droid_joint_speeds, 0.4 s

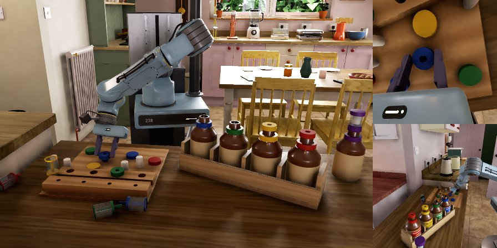R joints -21 67 -64 126 -37 -64 -83, 529 -211 38, 52 -21 -83, -37 -93 0, 41. Torso joints 468. Base. Camera 1453 -63 464, -93 13 -35, 13 99 1

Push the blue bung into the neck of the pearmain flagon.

[-0.01, 0.00, 0.00, -0.01, -0.01, 0.01, 0.01, 0.71, 0.000, 0.000, 0.000, 0.000]
